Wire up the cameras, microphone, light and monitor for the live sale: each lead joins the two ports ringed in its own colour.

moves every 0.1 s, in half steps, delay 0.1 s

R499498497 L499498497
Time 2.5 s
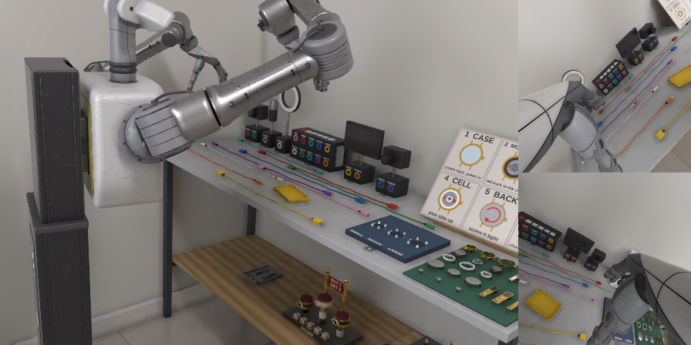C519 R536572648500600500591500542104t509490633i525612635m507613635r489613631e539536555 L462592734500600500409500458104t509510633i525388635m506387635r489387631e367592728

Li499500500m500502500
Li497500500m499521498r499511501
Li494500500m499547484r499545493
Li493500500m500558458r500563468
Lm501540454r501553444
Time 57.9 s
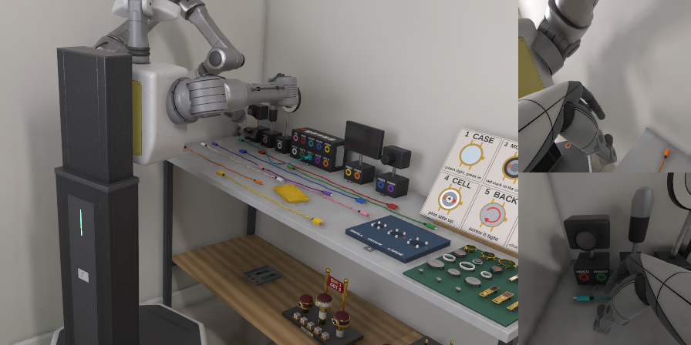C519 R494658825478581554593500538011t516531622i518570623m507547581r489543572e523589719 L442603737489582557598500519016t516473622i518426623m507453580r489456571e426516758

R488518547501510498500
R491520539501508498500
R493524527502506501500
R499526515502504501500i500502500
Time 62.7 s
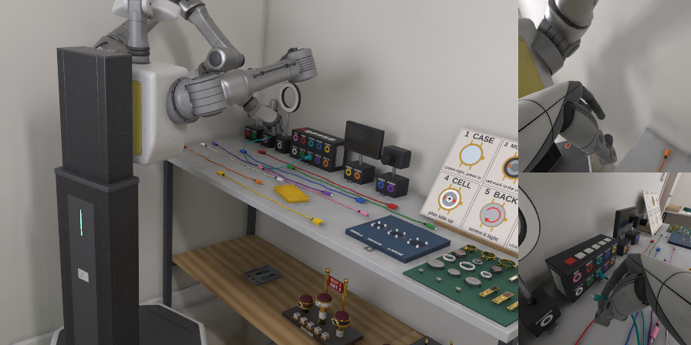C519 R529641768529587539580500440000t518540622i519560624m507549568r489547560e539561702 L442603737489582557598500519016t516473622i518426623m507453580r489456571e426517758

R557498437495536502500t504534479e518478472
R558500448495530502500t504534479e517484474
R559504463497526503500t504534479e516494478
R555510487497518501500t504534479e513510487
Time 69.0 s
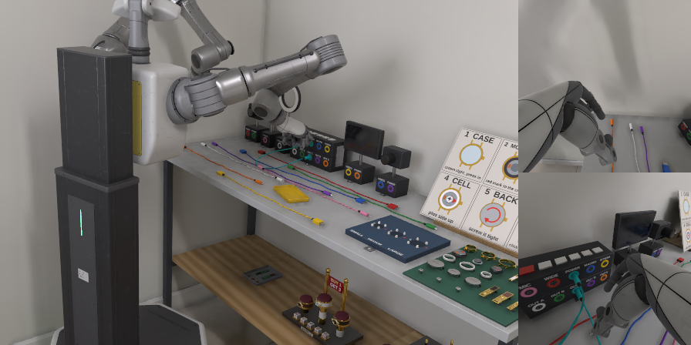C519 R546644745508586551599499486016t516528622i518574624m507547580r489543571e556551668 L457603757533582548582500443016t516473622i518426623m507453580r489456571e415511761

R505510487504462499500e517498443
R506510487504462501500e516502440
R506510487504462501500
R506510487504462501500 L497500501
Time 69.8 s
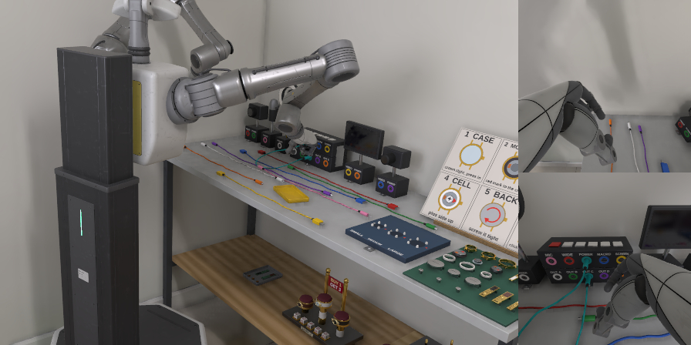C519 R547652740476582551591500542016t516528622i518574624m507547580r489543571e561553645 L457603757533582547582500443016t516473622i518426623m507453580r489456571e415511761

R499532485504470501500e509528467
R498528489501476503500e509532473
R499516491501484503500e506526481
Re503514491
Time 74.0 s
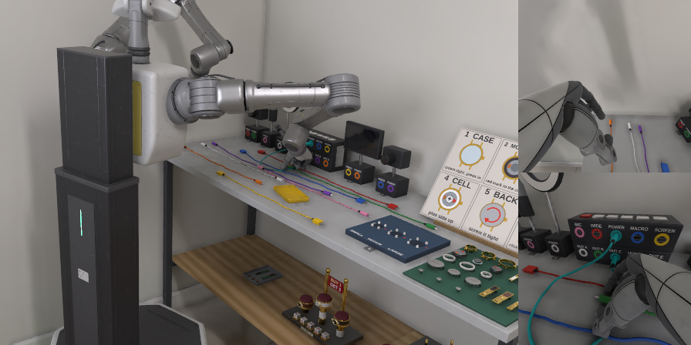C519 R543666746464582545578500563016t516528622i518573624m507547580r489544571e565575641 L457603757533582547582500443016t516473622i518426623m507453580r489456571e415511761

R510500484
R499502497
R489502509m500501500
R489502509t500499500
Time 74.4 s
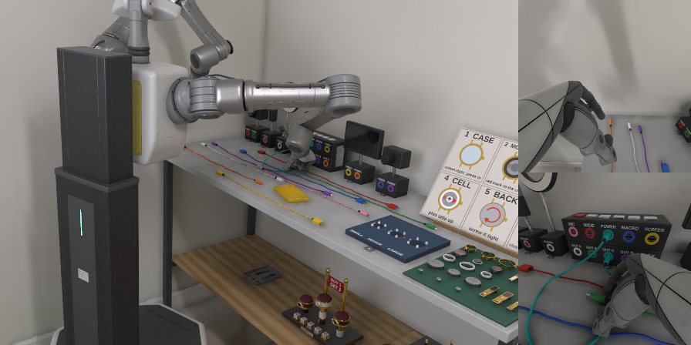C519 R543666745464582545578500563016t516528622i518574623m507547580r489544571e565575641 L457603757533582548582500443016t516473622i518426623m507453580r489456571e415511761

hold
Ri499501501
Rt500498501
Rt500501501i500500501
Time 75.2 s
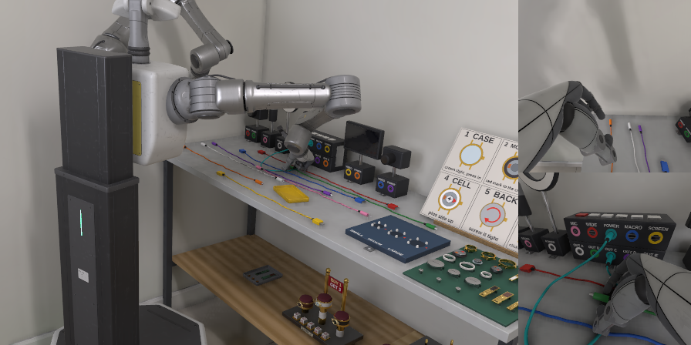C519 R542666746464582545578500563010t517531622i519568624m507547580r489544571e565575641 L457603757533582548582500443016t516473622i518426623m507453580r489456571e415511761

Rt501505500i500495500
Rt501505500i500495500
Rt501505500i501495500
Rt501505500i501495500
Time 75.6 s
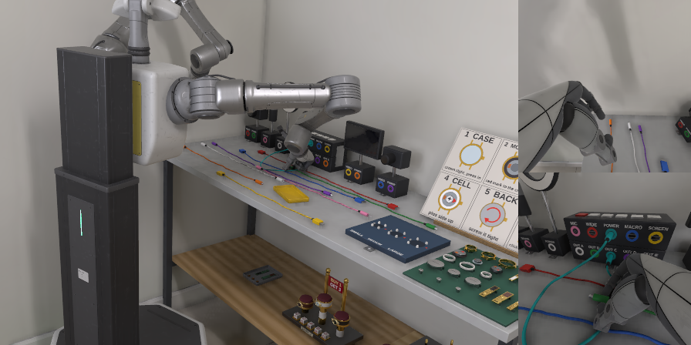C519 R542666746464582545578500563004t517535623i519563624m507547580r489544571e565575641 L457603757533582548582500443016t516473622i518426623m507453580r489456571e415511761

Rt501506500i501495500
Rt501506500i500495500
Rt500504499i500497499
Rt501508497i501492496m500500498r500500498
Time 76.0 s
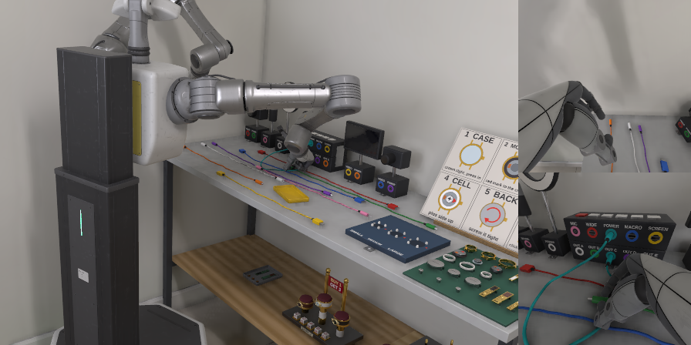C519 R542666746464582545578500563001t517537623i519560625m507547580r489544571e565575641 L457603757533581548582500443016t516473622i518426623m507453580r489456571e415511761

Rt501513495i502488493m500500496r500500497
Rt501514495i502487493r500500497
R497494501t501513495i502488494m500500497r500500497
R497486501t501513495m500500497r500500497
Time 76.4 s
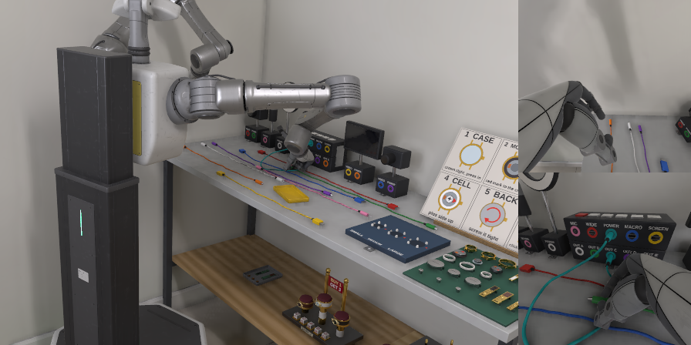C519 R542666746464582545578500563000t517538623i519559624m507548576r489544568e565575641 L457603757533582548582500443016t516473622i518426623m507453580r489456571e415511761

R497480501t501513495m500500497r500500497
R497476501t501510497i502492496m500500497r500500497
R498470499t501507498i501495498m500500497r500501497
R498468499t501507498m500500497r500501497
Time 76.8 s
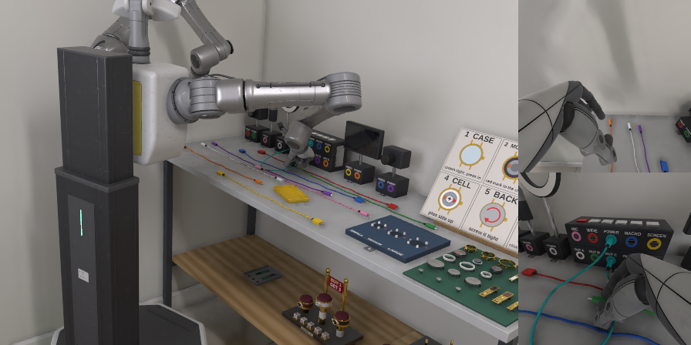C519 R543661746464582545578500562000t517538623i520559624m507548572r489544564e565572640 L457603757533582548582500443016t516473622i518426623m507453580r489456571e415511761

R498480499t501507498m500500497r500501498
R496492501t501507498i501494497r500501499
hold
R498498499
hold
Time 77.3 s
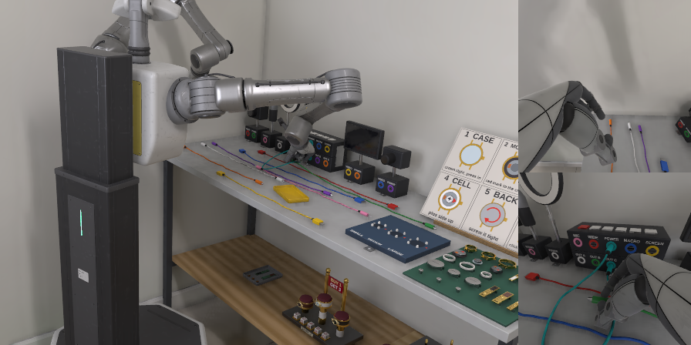C519 R542659746464581545578500563000t517537623i519559624m507548569r489545562e565570640 L457603757533582548582500443016t516473622i518426623m507453580r489456571e415511761

R499498496
R510498482
R524498468
R531498458
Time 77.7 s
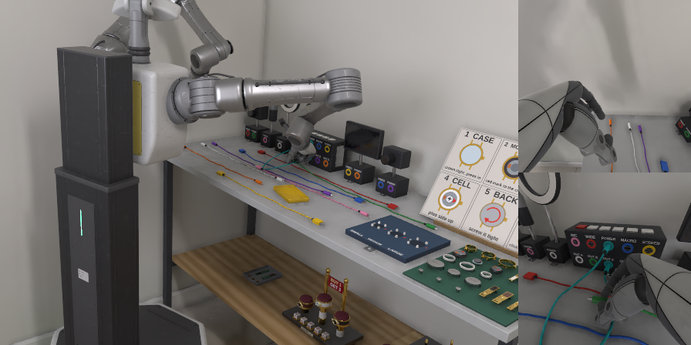C519 R545659743464582545578500563000t517537623i519559624m507548569r489545562e564569636 L457603757533582547582500443016t516473622i518426623m507453580r489456571e415511761

R535498453
R536496451e494482462
R535498453e493482464
R529508459e495496471
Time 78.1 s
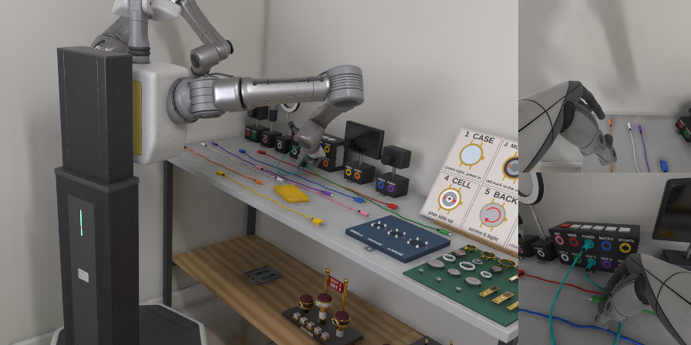C519 R553659733464581545578500563000t517537623i519559624m507548569r489545562e563566627 L457603757533581548582500443016t516473622i518426623m507453580r489456571e415511761

R522520467e498512474
R511526480e502526488
R504528493e504536493
R498518499e504526501
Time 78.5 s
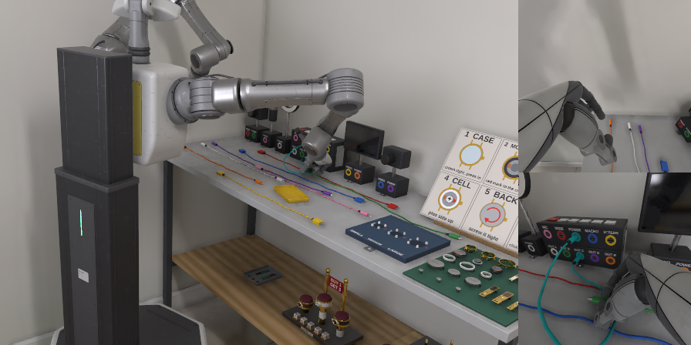C519 R556665729464582545578500563000t517537623i519559624m507548569r489545562e563570623 L457603757533582548582500443016t516473622i518426623m507453580r489456571e415511761

Re501510503
hold
hold
R498498499
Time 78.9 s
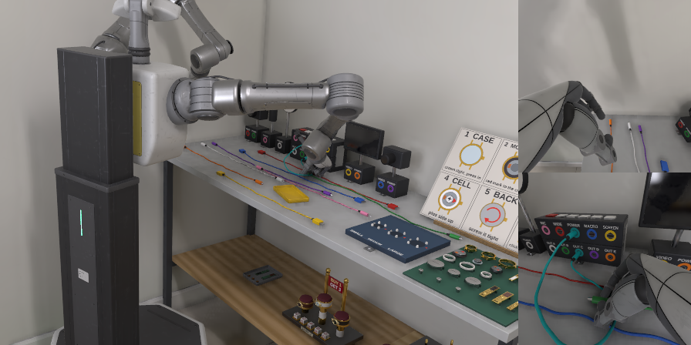C519 R556665729464582545578500563000t517537623i519559624m507548569r489545562e563571622 L457603757533582547582500443016t516473622i518426623m507453580r489456571e415511761

hold
Rt501506498i501496498m500500501r500500501
R498500499t499499499i499504499m499500505r500499504
Rt498491499i498513499m499500507r500498507
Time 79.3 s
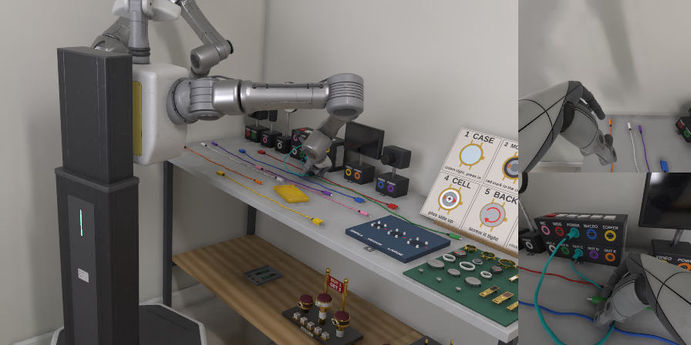C519 R556666729464582545578500563000t517537623i519561624m507547571r489545563e563571622 L457603757533582548582500443016t516473622i518426623m507453580r489456571e415511761

R496500499t498488499i498515499m500499505r500498507
Ri498513500m500500502r500499505
Ri499509500m500500502r500500503
R498490499m500500504
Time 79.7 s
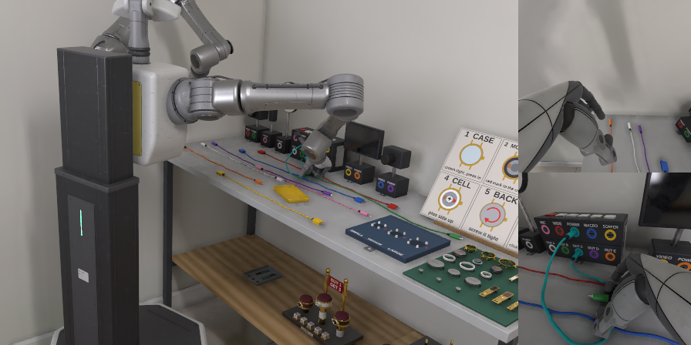C519 R556666729464581545578500563019t516526622i517577623m507547576r489543571e563572622 L457603757533582548582500443016t516473622i518426623m507453580r489456571e415511761

R498476499e498494493
R504466493t500501500e496482488
R514464477t501505500i501494499m500500499r500500499e491470476
R524468466502500501500t501509498i502489497m500500496r500500497e489466477
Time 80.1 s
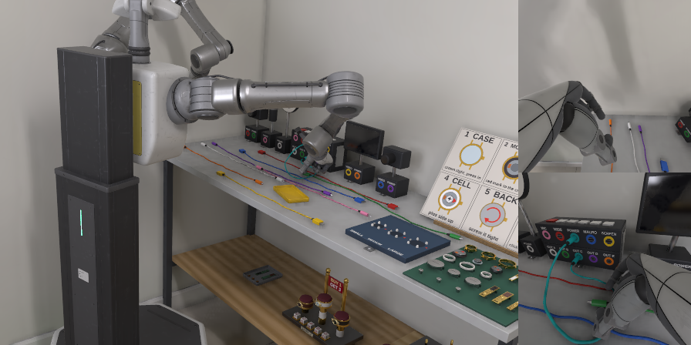C519 R559659726464582545578500562016t516529622i517576623m507547579r489543571e562568619 L457603757533582547582500443016t516473622i518426623m507453580r489456571e415511761

R527476463t500499500i500498500m500500501r500500501e488464479
R520484471i499502501m500500502r500500501
R509492486
hold
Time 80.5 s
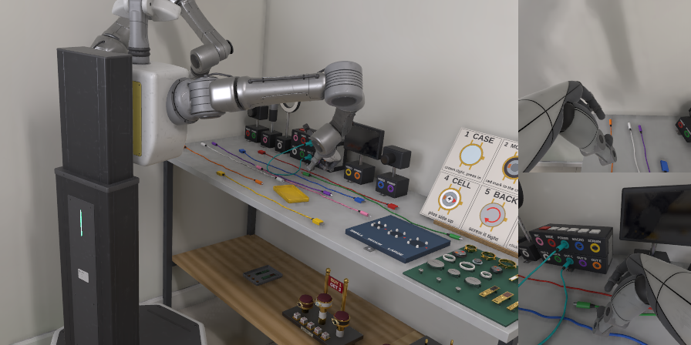C519 R563657721464581546578500562018t516527622i517575623m507547580r489543571e560562615 L457603757533582548582500443016t516473622i518426623m507453580r489456571e415511761

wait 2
R496498499
hold
R494498498
hold
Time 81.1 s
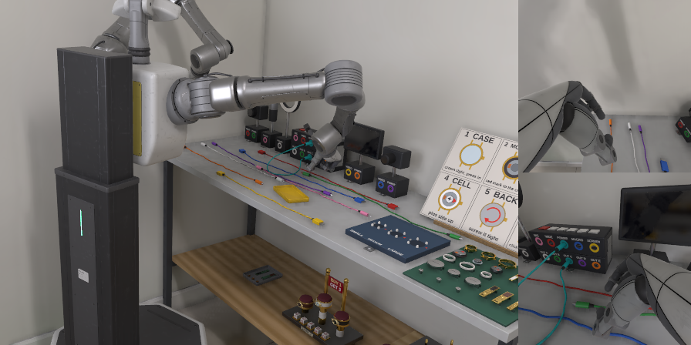C519 R562657721464581546578500562018t516526622i517575623m507547580r489543571e560562615 L457603757533582548582500443016t516473622i518426623m507453580r489456571e415511761

hold
hold
R486476510500498500500t500503500i500497500 L487516487
R475452523500496500500t501504500i501496500 L479534474
R464430536501494498500t501504500i501495500 L471550461
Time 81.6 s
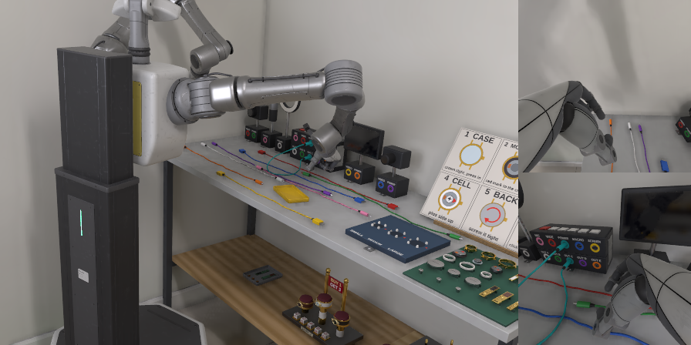C519 R561654722463581546578500563016t516528622i517574623m507547580r489543571e559559616 L456605755533581548582500443016t516473622i518426623m507453580r489456571e418512760

R457420545500492500500i500498500 L467558455
R448420552500490500500t500500501 L464562452
R443426561500490500500t500501500i500499500 L464562452
R434448569500488500500t500505499i501494498m500500498r500500498e500466568 L465562452
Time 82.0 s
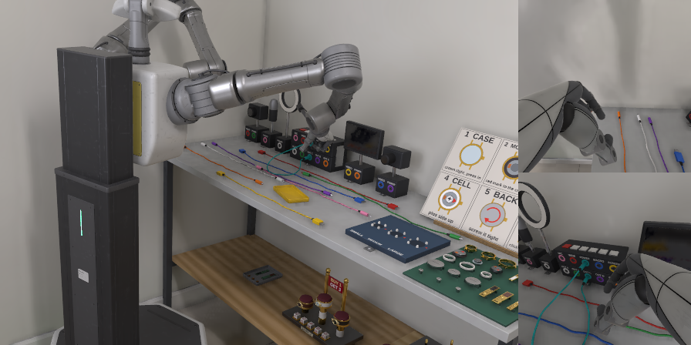C519 R552638732461581543574500567012t516530622i518571623m507547580r489543571e558549623 L449618746533581548582500443016t516473622i518426623m507453580r489456571e432520755

R430466575500486500500t500502500i500499500m499500500r500501500 L467558455
R427486579500486500500t500500501m500500501r500500501 L470548463498500499500
R424500580500488500500 L477534473e537530472
R424504580500486500500t500499500 L486518485e518514485
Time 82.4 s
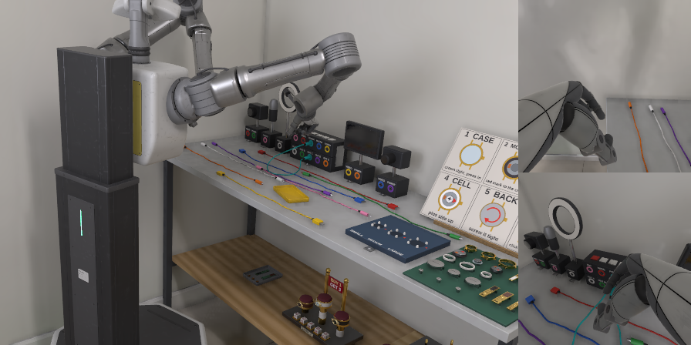C519 R538632748457581539567500574009t517532622i518569623m507547580r489544571e559547640 L443629738534581548582500442016t516473622i518426623m507453580r489456571e444528749

R424504580500486500500 Le505506498
R424504580501486498500
R424506580501486498500
R427506579502488501500e477510598
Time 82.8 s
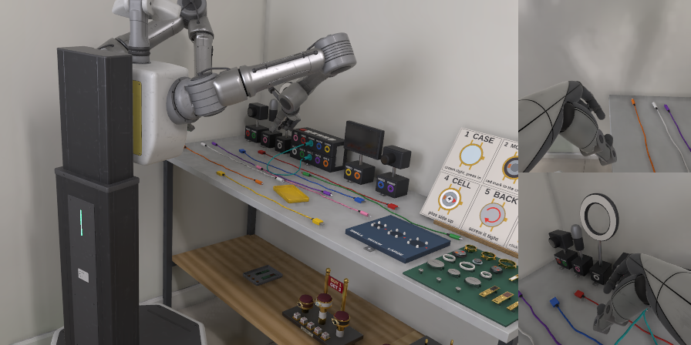C519 R523634765453582534559500581010t517532622i518570623m507547580r489543572e557549661 L442631737534581548582500443016t516473622i518426623m507453580r489456571e445529748

R427502579502488501500
R427492577500486500500
R431484572501488498500
R444480559503490499500
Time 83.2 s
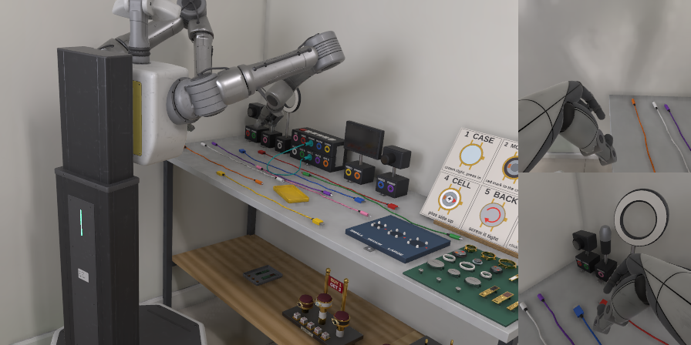C519 R508634782450582529550501586010t517532622i518570623m507547580r489543572e549547681 L442631737534581547582500443016t516473622i518426623m507453580r489456571e445529748

R461484542502494501500e466486550
R480488523502496501500e478488528
hold
hold
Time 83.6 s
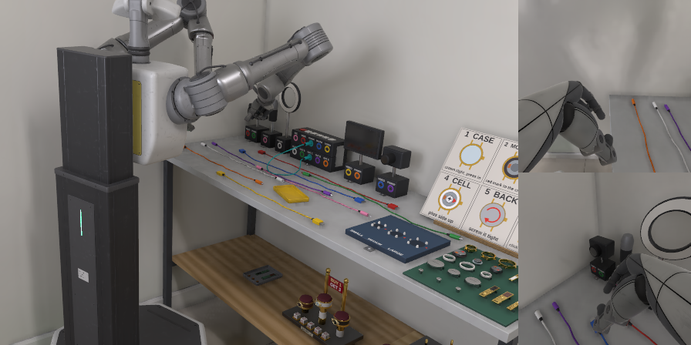C519 R501631790449582527546500589010t517532622i518570623m507547580r489543572e544544687 L442631737534581547582500443016t516473622i518426623m507453580r489456571e445529748

hold
hold
hold
R494500498
hold
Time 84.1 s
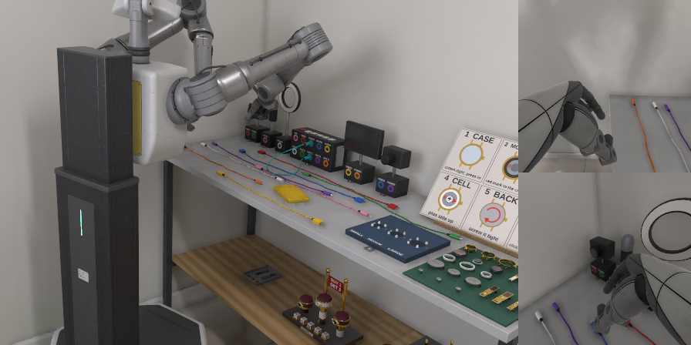C519 R501631790449581527546500589010t517532622i518570623m507547580r489543572e544544687 L442631737534581547582500442016t516473622i518426623m507453580r489456571e445529748

hold
hold
B499496497
B498486488
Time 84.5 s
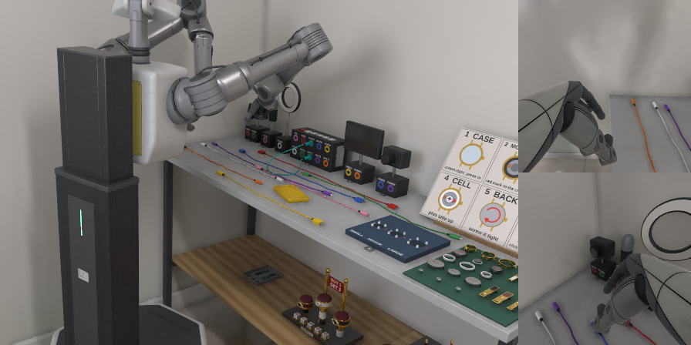C519 R501631789449582527547500588010t517532622i518570623m507547580r489543572e545545686 L442631736534581547582500442016t516473622i518426623m507453580r489456571e445529747

R498500495 B495472474
B492458462
B489448453
L505498491502500501500 B488442447
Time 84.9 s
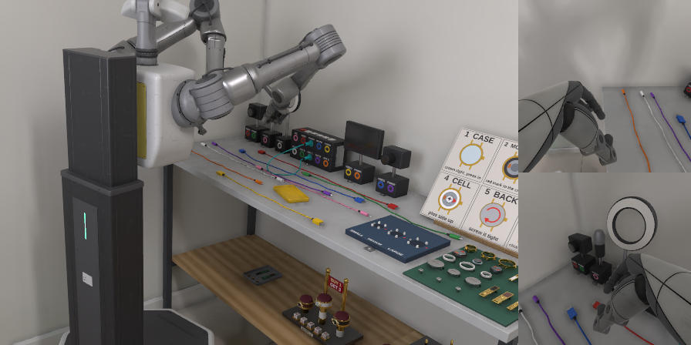C519 R525632767452582532555500583010t517532622i518570623m507547580r489543572e559545660 L462631721538581543575499434016t516473622i518426623m507453580r489456571e466529731

B487441445
B488444449
B490452456
B492463466
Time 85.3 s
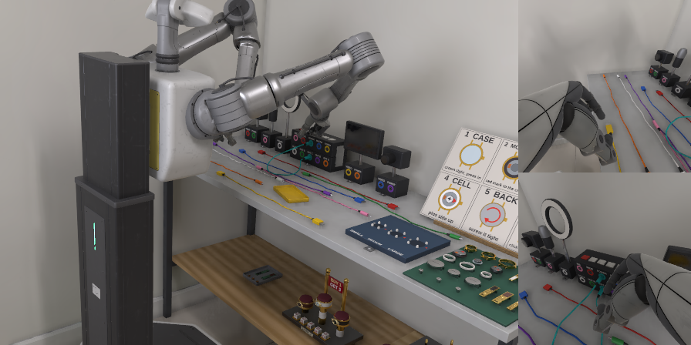C519 R557631730457581539567500574010t517532622i518570623m507547580r489543572e573545620 L487631693544581538565500424016t516473622i518426623m507453580r489456571e492529704

R492500506 B495477478
hold
hold
hold
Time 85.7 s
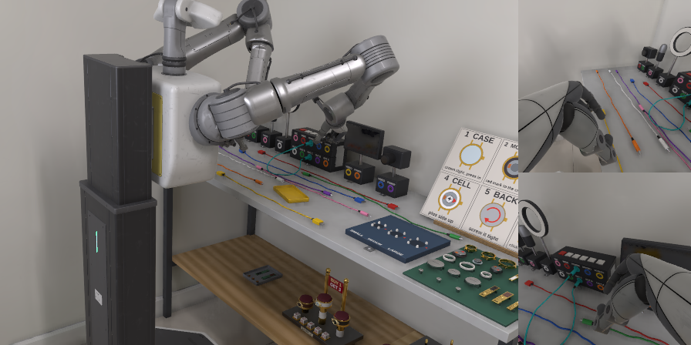C519 R563631720459581541570500571010t517532622i518570623m507547580r489543572e576545610 L492631687546581536562500421016t516473622i518426623m507453580r489456571e498529697

hold
hold
hold
hold
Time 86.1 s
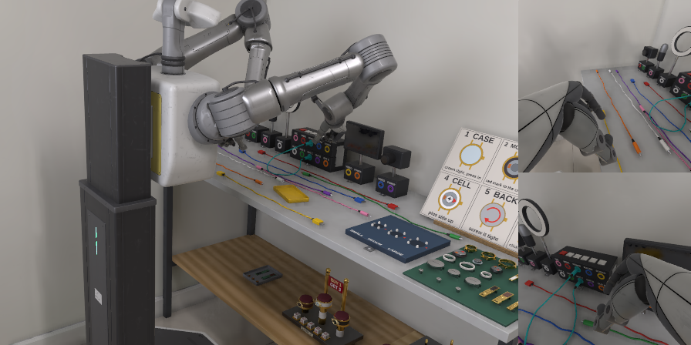C519 R564631720459581541570500571010t517532622i518570623m507547580r489543572e576545610 L492631686546581536562500421016t516473622i518426623m507453580r489456571e498529696

hold
hold
hold
R496518499
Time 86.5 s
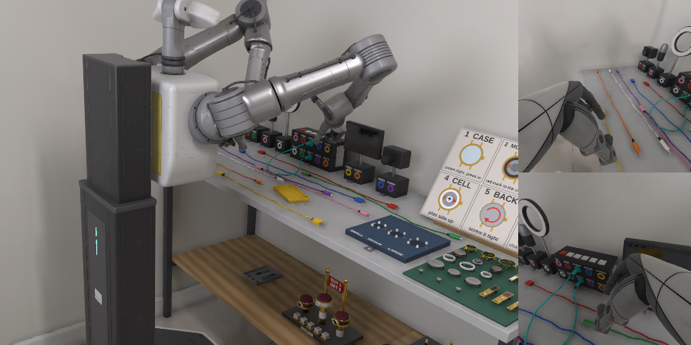C519 R563632721459581541570500571010t517532622i518570623m507547580r489543572e576545610 L492631687546581536562500421016t516473622i518426623m507453580r489456571e498529697

R494540500
R493562502
R493572502
R494574500
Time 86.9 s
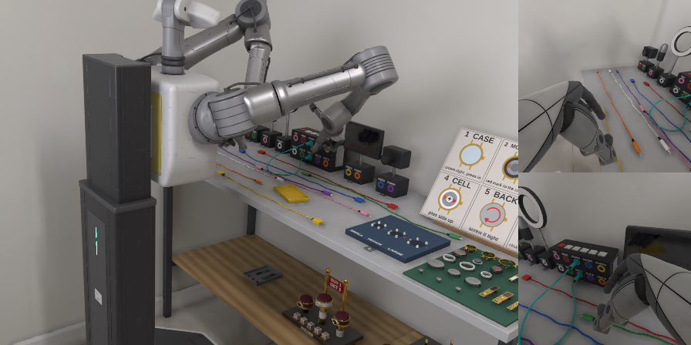C519 R563645721458581540570500572010t517532622i518570623m507547580r489543572e579556611 L492631687546581536562500421016t516473622i518426623m507453580r489456571e498529697

R496570501
R496556501
R494542500
R494522498
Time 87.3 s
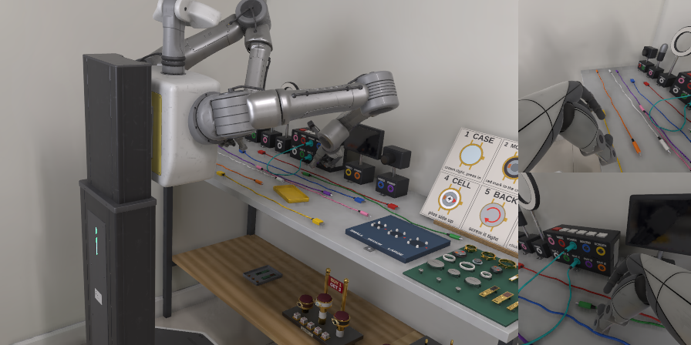C519 R562656721458581540570500572010t517532622i518570623m507547580r489543572e582569611 L492631686546581536562500421016t516473622i518426623m507453580r489456571e498529696

R496506499
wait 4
R498498499
R500496500
hold
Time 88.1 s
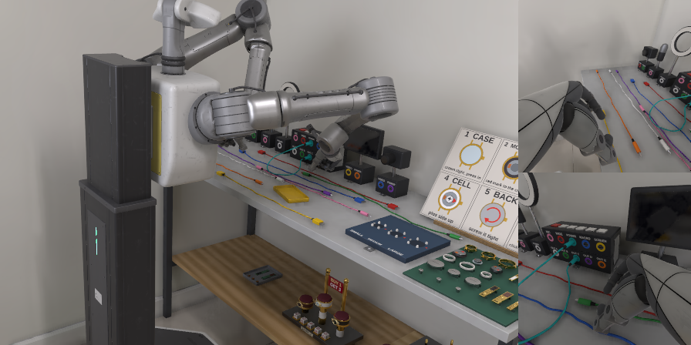C519 R562657721459581541570500571010t517532622i518570623m507547580r489543572e582570611 L492631686546581536562500421016t516473622i518426623m507453580r489456571e498529696

hold
hold
R482510517500498500500
R468522531500496500500
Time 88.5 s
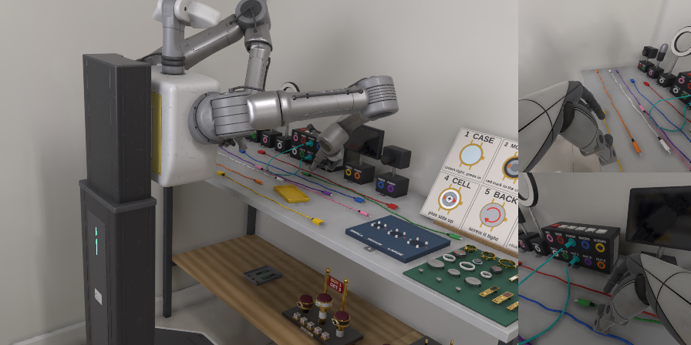C519 R563657721459581541570500572010t517532622i518570623m507547580r489543572e582570612 L492631686546581536562500421016t516473622i518426623m507453580r489456571e498529696

R464530538
R469532534500498500500
R480532521
R489530507
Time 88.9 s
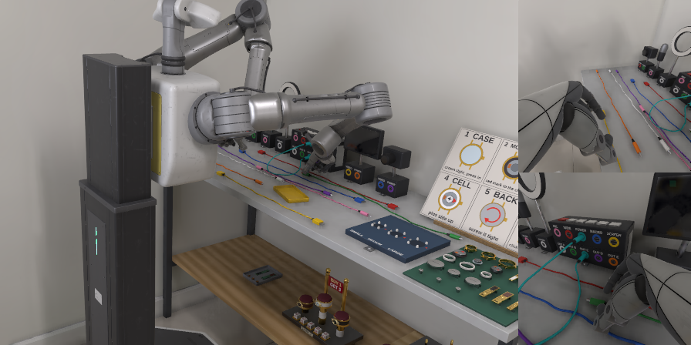C519 R556663729457581539568500573010t517532622i518570623m507547580r489543572e580578620 L492631687546581536562500421016t516473622i518426623m507453580r489456571e498529696

R496518501
R496506499
Re497496509
R498502499
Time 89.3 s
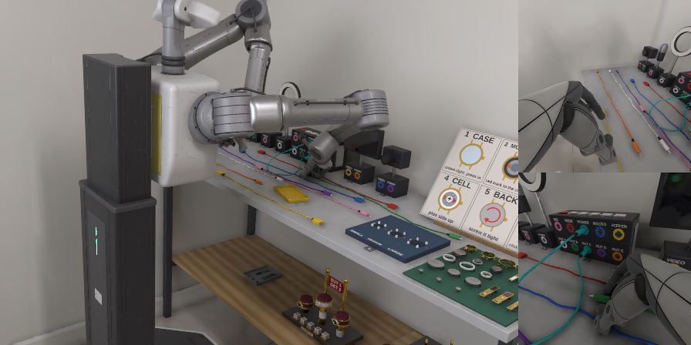C519 R556666729457581540568500573010t517532622i518570623m507547580r489543572e580580620 L492631686546581536562500421016t516473622i518426623m507453580r489456571e498529696

hold
Rt500501501i500499501
Rt500504501i500496501
hold
Rt501505500i501495500
